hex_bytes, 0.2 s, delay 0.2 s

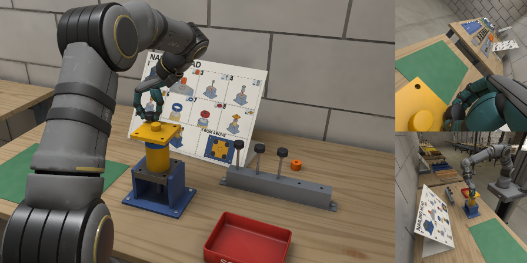R -115 385 806, 1 100 0, -92 1 40, 21, tips 14 22 104, 20 55 105, 6 55 105. Base. Camera 605, 0 47 88, 100 0 0

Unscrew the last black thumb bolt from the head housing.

8098037FF80D8186F3EDF800800800800800800800800800800800800
